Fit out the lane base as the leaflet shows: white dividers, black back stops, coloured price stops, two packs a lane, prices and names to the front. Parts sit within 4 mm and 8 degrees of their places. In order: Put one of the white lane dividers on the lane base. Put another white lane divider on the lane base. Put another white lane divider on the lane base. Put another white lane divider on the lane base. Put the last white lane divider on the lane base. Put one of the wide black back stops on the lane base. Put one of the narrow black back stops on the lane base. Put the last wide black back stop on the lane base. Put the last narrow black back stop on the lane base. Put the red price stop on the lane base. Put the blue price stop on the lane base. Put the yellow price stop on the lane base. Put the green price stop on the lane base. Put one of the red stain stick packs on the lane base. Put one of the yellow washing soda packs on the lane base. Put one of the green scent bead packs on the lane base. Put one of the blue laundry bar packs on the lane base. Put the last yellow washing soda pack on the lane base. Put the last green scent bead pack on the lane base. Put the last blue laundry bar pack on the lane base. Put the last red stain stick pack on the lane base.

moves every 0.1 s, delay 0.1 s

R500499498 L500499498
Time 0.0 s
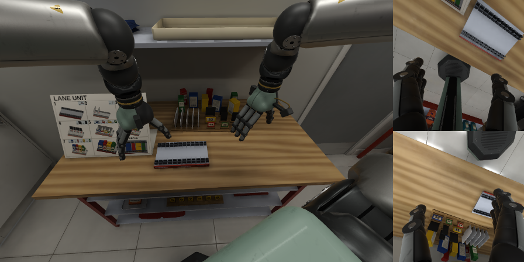C543 R550586346500600500412500453126t500425645i523574647m500574647r477574647e605499295 L459587326500600501589500546126t500576645i523426647m500426647r477426647e416501264 E473543

Ri500503499r500503499
Ri500511495r500511495
R499499499i500517491r500517491
Ri500521487r500521487 L499500499
Ri500516489r500516489
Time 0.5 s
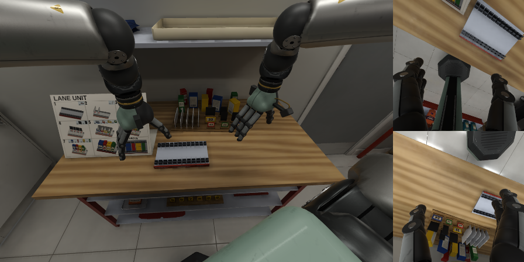C543 R550586346500600500412500453126t500425645i523589639m500574647r477589639e605499295 L459587326500600501589500546126t500576645i523426647m500426647r477426647e416501264 E473543

Ri500511492r500511492
Ri500507495r500507495
hold
Ri500502498r500502498
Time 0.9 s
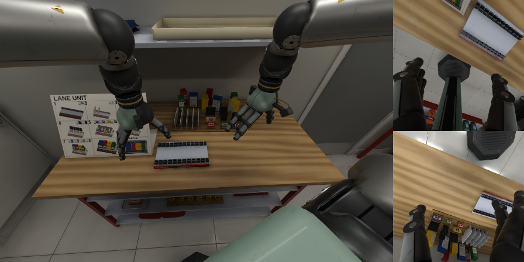C543 R550586346500600500412500453126t500424645i523602630m500574647r477602630e605499295 L459587326500600501589500546126t500576645i523426647m500426647r477426647e416501264 E473543

R500502498i500501499r500501499
R500508498
R500518498i500503497r500503497
R499529499
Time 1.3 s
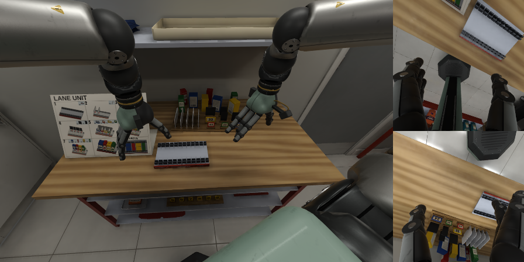C543 R550590346500600500412500453126t500424645i523601631m500574647r477601631e605501297 L459587326500600501589500546126t500576645i523426647m500426647r477426647e416501264 E473543

R499536499
R500536498
R500530498
R499521498
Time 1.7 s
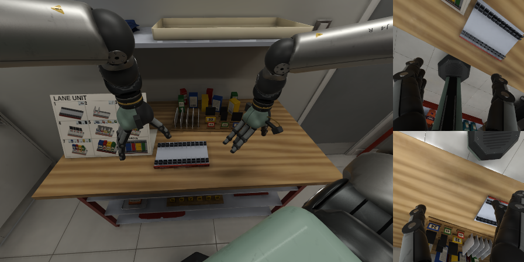C543 R550606346500600500412500453126t500424645i523600631m500574647r477600631e606507303 L458587326500600501589500546126t500576645i523426647m500426647r477426647e416501264 E473543

R499510498
R500503498
hold
hold
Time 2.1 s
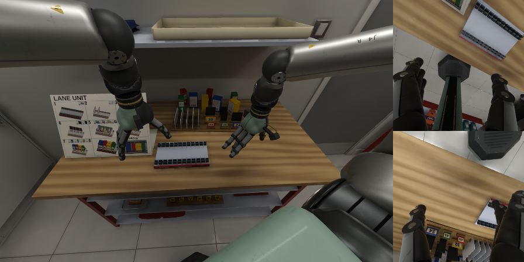C543 R550609346500600500412500453126t500424645i523600631m500574647r477600631e606509304 L458587326500600501589500546126t500576645i523426647m500426647r477426647e416501264 E473543

hold
hold
R499498498
hold
R499498498
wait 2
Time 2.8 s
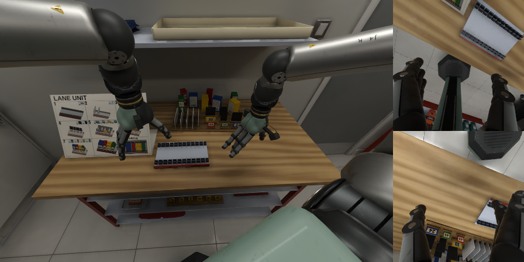C543 R550608345500600500412500453126t500424645i523600631m500574647r477600631e606508304 L458587326500600501589500546126t500576645i523426647m500426647r477426647e416501264 E473543

hold
R500497498 L499498498
R500494498e499495501 L499494498e501496501
R500490498e498490502 L500489498e501491501
R500486499e498486503 L500485498e501486502
R500481499e499482502 L500482498e501483502
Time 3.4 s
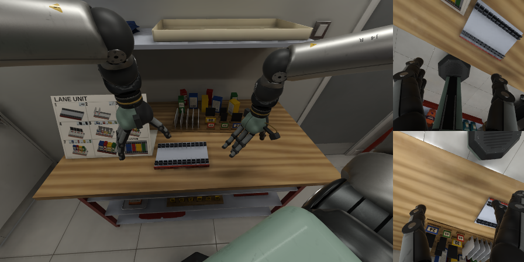C543 R550608345500600500412500453126t500424645i523600631m500574647r477600631e606507304 L458586326500600501589500546126t500576645i523426647m500426647r477426647e416500264 E473543

R499477499e499479501 L500478499e502480501
R499474498e498477499 L499474499e503478500
R500474498e499478500 L499475498e502478500
R500475498e499478501 L499476498e501478501
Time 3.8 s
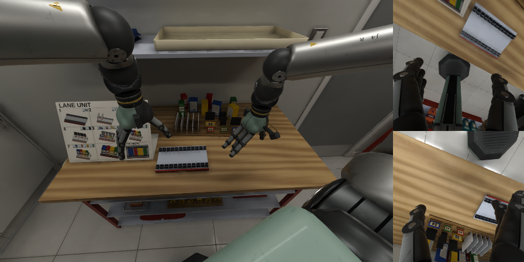C543 R550607345500600500412500453126t500424645i523600631m500574647r477600631e606506303 L458585326500600501589500546126t500576645i523426647m500426647r477426647e417499264 E473543

R500476499e498478502 L500476499e502479501
R500479499e498478502 L500478499e502480501
R499480499e498480502 L500480498e501481501
R499480498e499480502 L499480498e501481501
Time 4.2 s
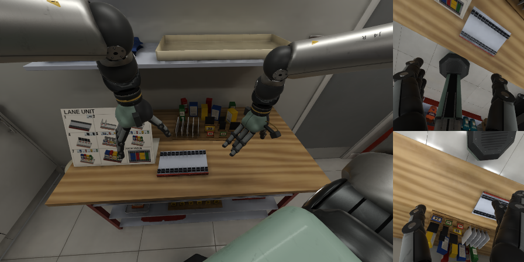C543 R550607345500600500412500453126t500424645i523600631m500574647r477600631e606506303 L459585326500600501589500546126t500576645i523426647m500426647r477426647e417499264 E473543

R500478498e499480501 L499479498e501481501
R500479498e499480501 L499479499e501481502
R500478498e499479502 L500478499e502480501
R500479499e498479502 L500479498e501480502
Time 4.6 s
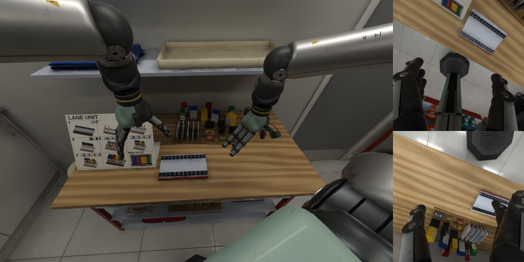C543 R550607345500600500412500453126t500424645i523600631m500574647r477600631e606506303 L458585326500600501589500546126t500576645i523426647m500426647r477426647e417499264 E473543

R499478499e498479502 L500479498e501480501
R499479498e498480502 L499480498e501481501
R499478498e499480501 L499479498e502480501
R500480498e499480502 L499480498e501481502
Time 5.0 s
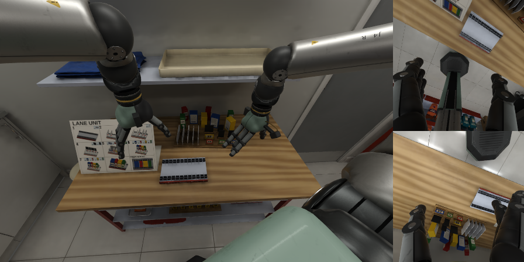C543 R550607345500600500412500453126t500424645i523600631m500574647r477600631e606506303 L458585326500600501589500546126t500576645i523426647m500426647r477426647e417499263 E473543

R500478498e499479502 L500478498e501480502
R500478499e498478502 L500478498e501479502
R500477499e498478502 L500478499e502479501
R500478498e498479502 L499479498e502480501
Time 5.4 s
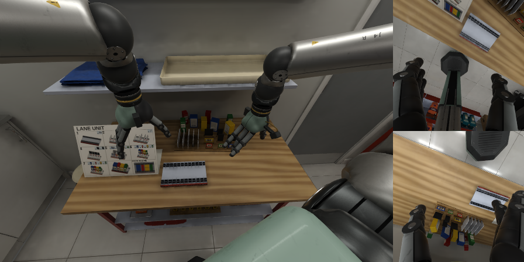C543 R550607345500600500412500453126t500424645i523600631m500574647r477600631e606507303 L459585326500600501589500546126t500576645i523426647m500426647r477426647e416499264 E473543

R499478498e499479502 L499478498e501480501
R499478498e498479502 L499478498e501480501
R499478498e498479502 L500478498e502480501
R500480498e498480502 L500481498e501481502
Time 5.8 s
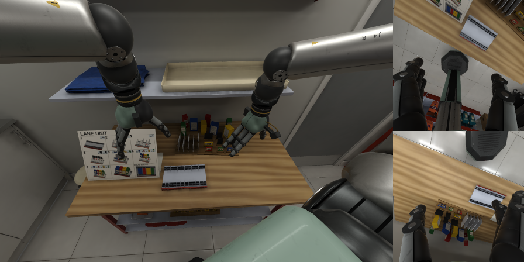C543 R550607345500600500412500453126t500424645i523600631m500574647r477600631e606506303 L458585326500600501589500546126t500576645i523426647m500426647r477426647e417499263 E473543

R500485498e499482504 L499485498e500483504
R500490498e499487504 L499490498e500488503
R499494499 L499494499e501495502
R499497499
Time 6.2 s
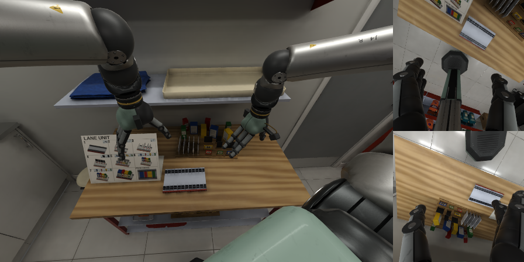C543 R550609345500600500412500453126t500424645i523601631m500574647r477601631e606508304 L458587326500600501589500546126t500576645i523426647m500426647r477426647e416501264 E473543

L500498498
hold
hold
hold
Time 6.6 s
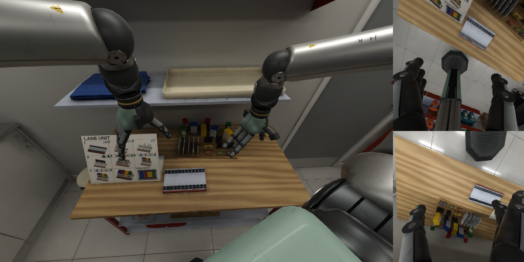C543 R550609345500600500412500453126t500424645i523601631m500574647r477601631e606508303 L459587326500600501589500546126t500576645i523426647m500426647r477426647e416501264 E473543

B499498503
B497493509
B493485519
B490477528
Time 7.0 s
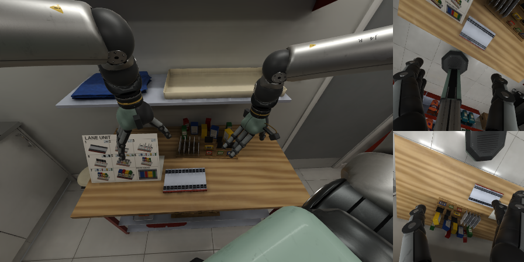C543 R551608345500600500412500453126t500424645i523601631m500574647r477601631e608508305 L459587326500600501589500546126t500576645i523426647m500426647r477426647e418501263 E473543

L503499498 B487470537
B485463545
B482457554
B480451561
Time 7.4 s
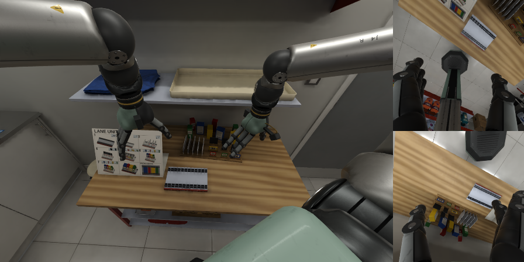C543 R551608345500600500412500453126t500424645i523601631m500574647r477601631e608508306 L459587326500600501589500546126t500576645i523426647m500426647r477426647e419501262 E473543

B479448565
B478444569
B478441573
B477438576
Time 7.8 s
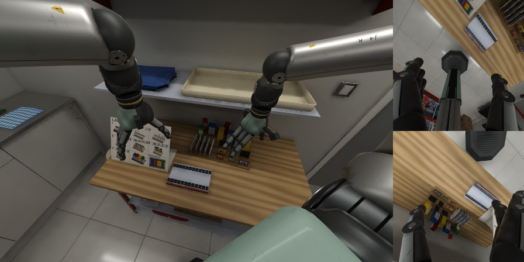C543 R550608345500600500412500453126t500424645i523601631m500574647r477601631e608508307 L459587326500600501589500546126t500576645i523426647m500426647r477426647e419501262 E473543

B476439576
B476439576
B477441573
B478443570
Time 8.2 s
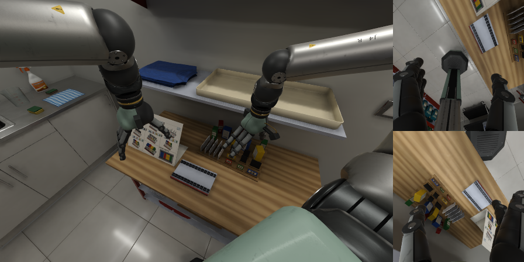C543 R550608346500600500412500453126t500424645i523601631m500574647r477601631e607508307 L458587326500600501589500546126t500576645i523426647m500426647r477426647e418501262 E473543

B479446567
B480450563
B482455556
B484460549
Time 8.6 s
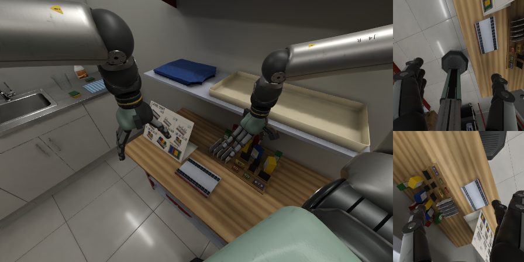C543 R550609345500600500412500453126t500424645i523601631m500574647r477601631e606508306 L458587326500600501589500546126t500576645i523426647m500426647r477426647e417501262 E473543

B486467541
B489475532
B492482523
B495489514
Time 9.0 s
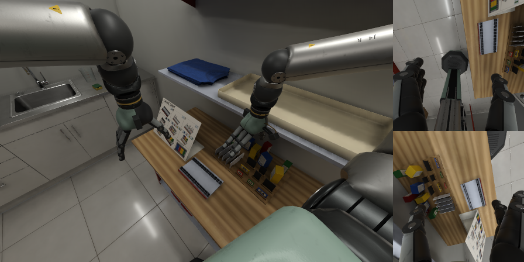C543 R549609345500600500412500453126t500424645i523601631m500574647r477601631e605508305 L458587326500600501589500546126t500576645i523426647m500426647r477426647e415501263 E473543

hold
hold
B500500500
L500499498 E498512
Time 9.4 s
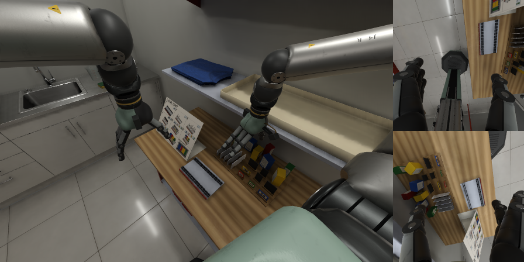C543 R550608345500600500412500453126t500424645i523601631m500574647r477601631e606508304 L458587326500600501589500546126t500576645i523426647m500426647r477426647e416501264 E473543

E494537
E489566
E486582
E487577
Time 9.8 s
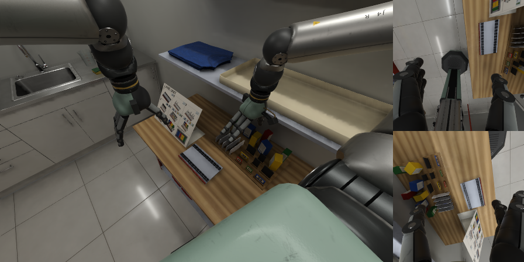C553 R547605349500600500413500451126t500424645i523601631m500574647r477601631e604504308 L456583327500600501587500549126t500576645i523426647m500426647r477426647e415497264 E471553

E491552
hold
hold
hold
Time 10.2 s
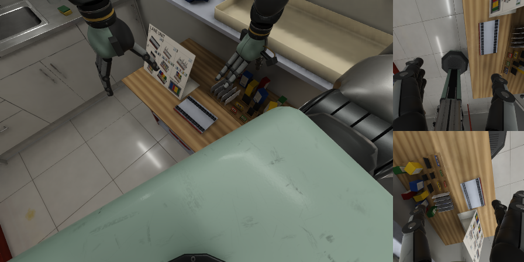C565 R542600354500600500415500448126t500424645i523601630m500574647r477601630e601500316 L452578329500600501585500552126t500576645i523426647m500426647r477426647e414493264 E469566

hold
hold
hold
hold
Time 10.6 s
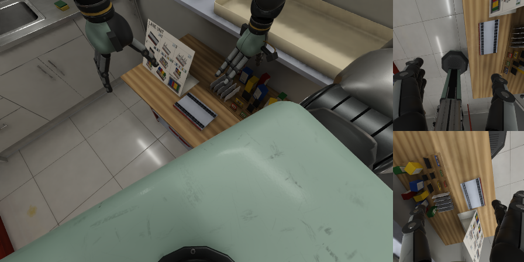C566 R542600354500600500415500448126t500424645i523601630m500574647r477601630e601500316 L452578329500600501585500552126t500576645i523426647m500426647r477426647e414493264 E469566

hold
R500499498500501501500
R500499499500503502500e503501498
R500498499500504503500e505501496
R500498499501505505500e507502494
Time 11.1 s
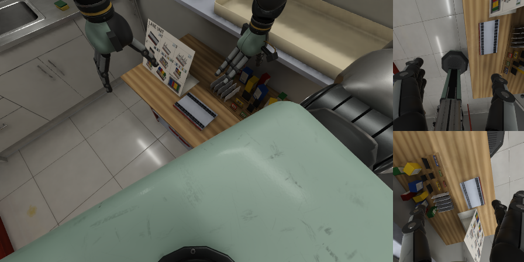C566 R542600354497600500413498451126t500424645i523601630m500574647r477601630e602500315 L452578329500600501585500552126t500576645i523426647m500426647r477426647e414492264 E469566

R500498499501507506500
R499498500500508507500e511506492
R498498500500508508500e511506491
R496498500500509509500e513509490
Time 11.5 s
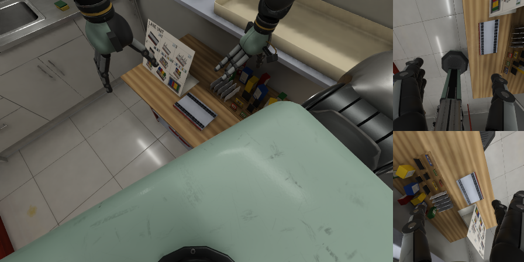C566 R542599355487599501409488461126t500424645i523601630m500574647r477601630e608503311 L452578329500600501585500552126t500576645i523426647m500426647r477426647e414493264 E469566

R495498499499510510500e515512490
R493498499498511512500e516514490
R490497500498511513500e516516490
R488498500498510513500e516518491
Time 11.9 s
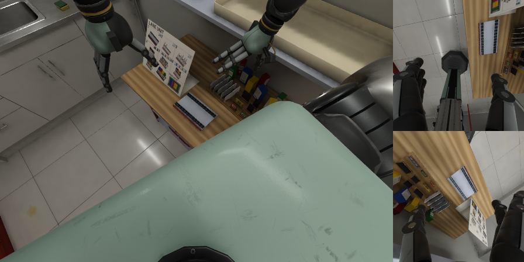C566 R538599356470595502407472476126t500424645i523602630m500574647r477602630e615509306 L452578329500600501585500552126t500576645i523426647m500426647r477426647e414493264 E469566

R485497499498510514500e516521491
R483496498497509515500e515522492
R480495498496508516500e514524494
R477493498496508516500e512525496
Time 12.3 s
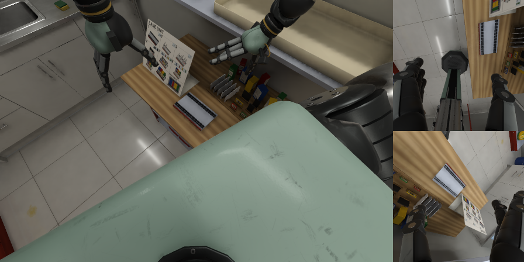C566 R531597356450586504414450491126t500424645i523602630m500574647r477602630e621518302 L452578329500600501585500552126t500576645i523426647m500426647r477426647e413493264 E469566

R475492498496507516500e510526498
R474491497495506516500e508526500
R472490496494505516500e506526503
R472488495494504515500e504524504
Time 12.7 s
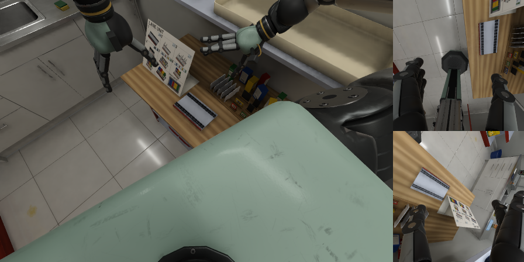C566 R520594356431572503428431503126t500424645i523602630m500574647r477602630e625529301 L452578329500600501585500552126t500576645i523426647m500426647r477426647e413493264 E469566

R472487495494503514500e502522506
R472486494494502514500e500521507
R472485494495501513500e500519508
R474485493495500512500e498517509
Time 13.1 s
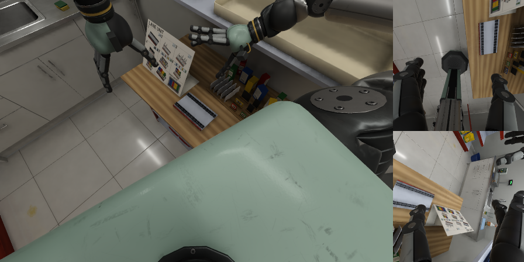C566 R508588354418557500443419512126t500424645i523602630m500574647r477602630e625537304 L452578329500600501585500552126t500576645i523426647m500426647r477426647e413493264 E469566

R476485493495500511500e497515509
R478485493495500509500e495512510
R480486492496499508500e497509509
R482487492497499507500e496508509
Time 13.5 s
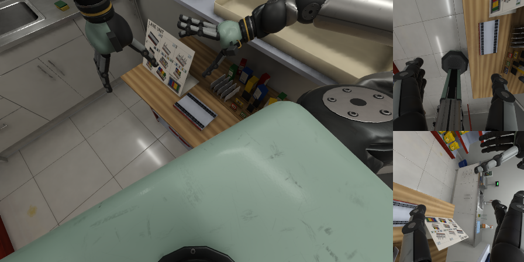C566 R498581351411544495455412518126t500424645i523602630m500574647r477602630e624542308 L452578329500600501585500552126t500576645i523426647m500426647r477426647e413493264 E469566

R485489493497499506500e496508508
R487488494497499506500e497507508
R490492494497499504500
R492493495498499503500
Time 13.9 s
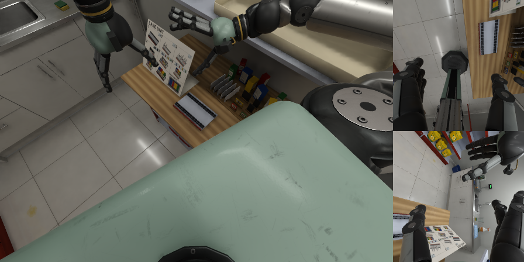C566 R492577349407537492462410522126t500424645i523602630m500574647r477602630e622545310 L452578329500600501585500552126t500576645i523426647m500426647r477426647e414493264 E469566

R494495495499499502500
hold
R498498498500500501500
hold
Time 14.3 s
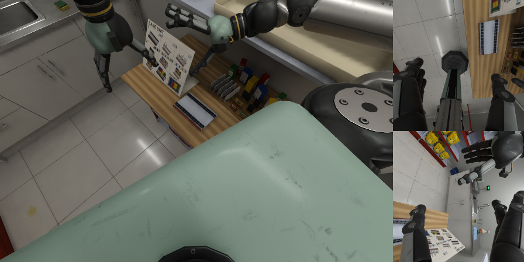C566 R491576348407535491464409523126t500424645i523602630m500574647r477602630e622545311 L452578329500600501585500552126t500576645i523426647m500426647r477426647e414493264 E469566

R500499498
hold
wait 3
R499499497
hold
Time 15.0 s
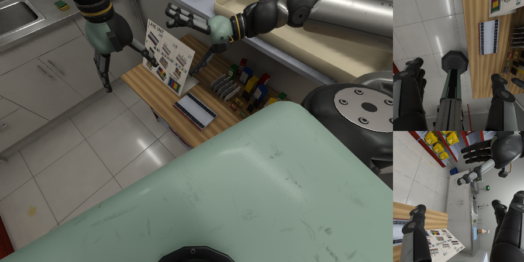C566 R491576348407535491464409523126t500424645i523602630m500574647r477602630e622545311 L452578329500600501585500552126t500576645i523426647m500426647r477426647e414493264 E469566

hold
hold
R500500499
R498501503501500499500
R496503509503501498500
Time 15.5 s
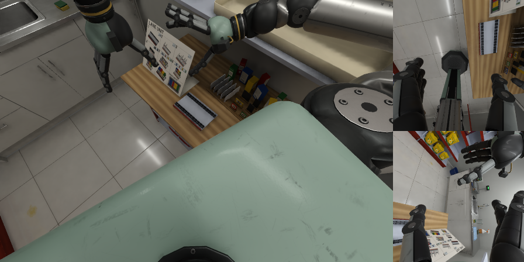C566 R490576349407535491464409522126t500424645i523602630m500574647r477602630e622546312 L452578329500600501585500552126t500576645i523426647m500426647r477426647e414493264 E469566

R493506518506502497500
R491509527509503495500
R488511534511504493500
R486513540513505491500
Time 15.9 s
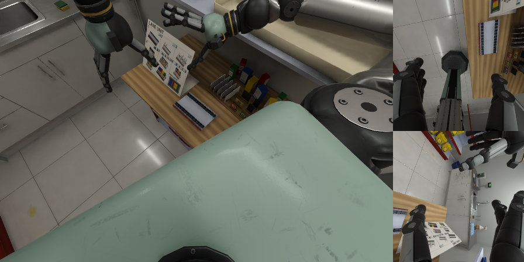C566 R487580361409542499458410513126t500424645i523602630m500574647r477602630e616547319 L452578329500600501585500552126t500576645i523426647m500426647r477426647e414493264 E469566

R484514545516505489500
R482513548518504488500
R481513549519504486500
R481512549519504484500
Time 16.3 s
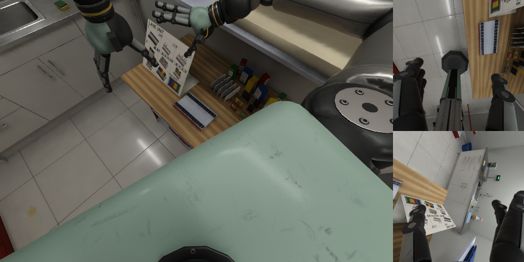C566 R480587382418555517444418495126t500424645i523602630m500574647r477602630e603549332 L452578329500600501585500552126t500576645i523426647m500426647r477426647e414493264 E469566

R480510547520503482500
R480508543520501481500
R481506538519500480500e451500526
R482503533518500480500e450502522
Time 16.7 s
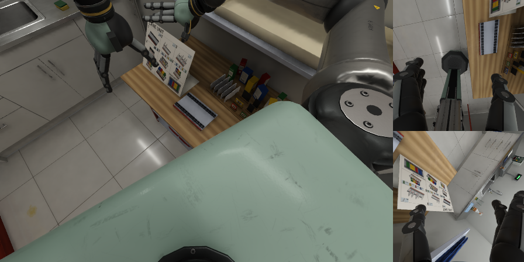C566 R472591402435568535424440475126t500424645i523602630m500574647r477602630e585549344 L452578329500600501585500552126t500576645i523426647m500426647r477426647e414492263 E469566

R482500528517499479500e449500519 Le502500502
R484498522515498479500e451497516
R485498516514497480500e453497511
R487496512512496482500e459498509
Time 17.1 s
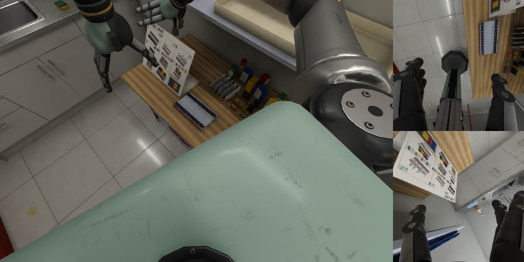C566 R465593413455575549412472462126t500424645i523602630m500574647r477602630e565549351 L452578329500600501585500552126t500576645i523426647m500426647r477426647e414492263 E469566

R489495508510496484500e463499505
R491495504508497486500e468497504
R493496502506498489500e474497503
R495497500504499492500e480499502
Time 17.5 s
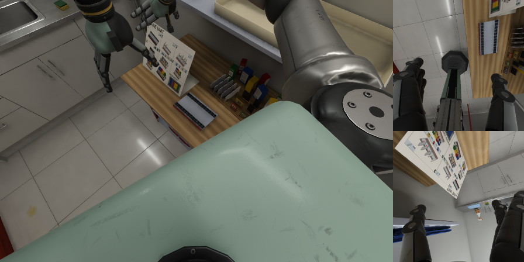C566 R462592417468577556410495456126t500424645i523602630m500574647r477602630e552547352 L452578329500600501585500552126t500576645i523426647m500426647r477426647e414492264 E469566

R497497499503499496500
hold
hold
hold
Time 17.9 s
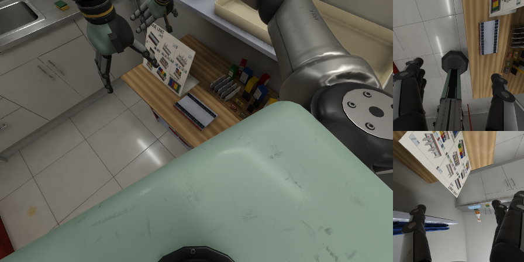C566 R461592417471577557411499455126t500424645i523602630m500574647r477602630e550548352 L452579329500600501585500552126t500576645i523426647m500426647r477426647e414493264 E469566

hold
hold
R497499498
R493500497501499500500
R488502496503497500500e492512500
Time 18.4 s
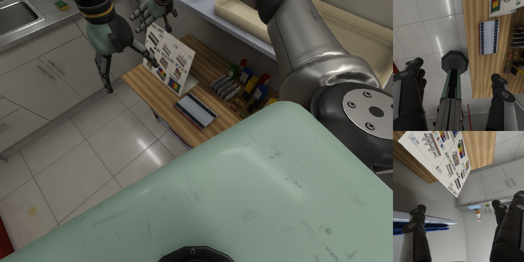C566 R460592417470576557411499454126t500424645i523602630m500574647r477602630e549548352 L452579329500600501585500552126t500576645i523426647m500426647r477426647e414493264 E469566

R482504495505496501500e492519500
R479506495506496501500e490523499
R476505495507496502500e490526498
R476508493507496502500e487532495
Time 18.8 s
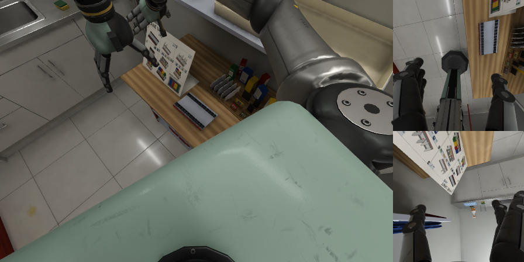C566 R451594416465571561414502449126t500424645i523602630m500574647r477602630e546557352 L452578329500600501585500552126t500576645i523426647m500426647r477426647e414492264 E469566

R479510493507498501500e489536494
R484512494507500501500e490540491
R490515495506502501500e490544487
R498519495504505499500e492545485
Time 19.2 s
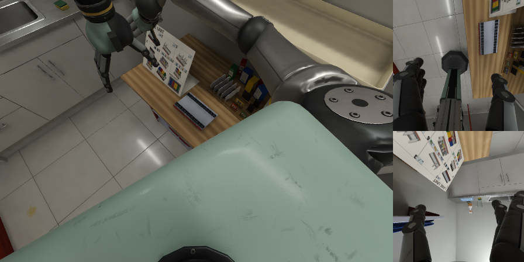C566 R444600415464565568414506449126t500424645i523602630m500574647r477602630e541574348 L452578329500600501585500552126t500576645i523426647m500426647r477426647e415492264 E469566

R508524496502508497500e493544482
R517530496500510496500e494545478
R527536495497512494500e497544475
R534539492494512492500e499540474
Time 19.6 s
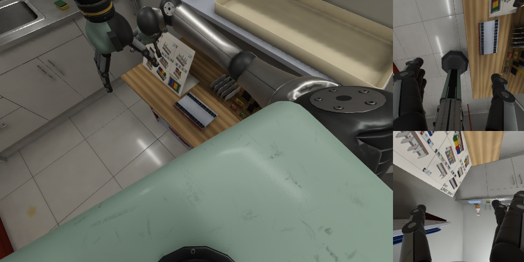C566 R452613414479567571408511461126t500424645i523602630m500574647r477602630e539593338 L452578329500600501585500552126t500576645i523426647m500426647r477426647e415492264 E469566

R540543488492513491500e500536473
R544545485490513490500e502533473
R546545482488512490500e503529473
R544542480487510490500e503523476
